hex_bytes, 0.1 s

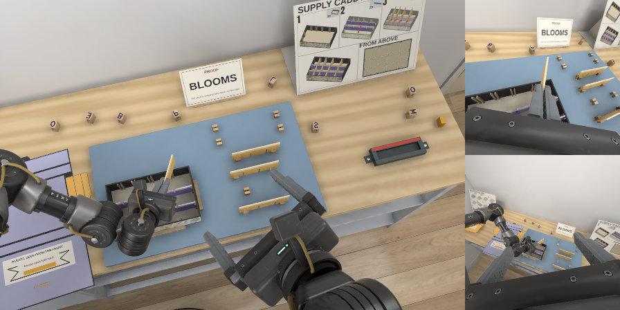R 15 562 147, -47 55 69, 72 -20 66, 110. L -187 1104 362, 18 59 79, 98 -1 -22, 2. Base. Camera 2072, 0 93 37, 100 1 0

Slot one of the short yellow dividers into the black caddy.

8008008008008008000007A96C67918E5802748FFF800800800
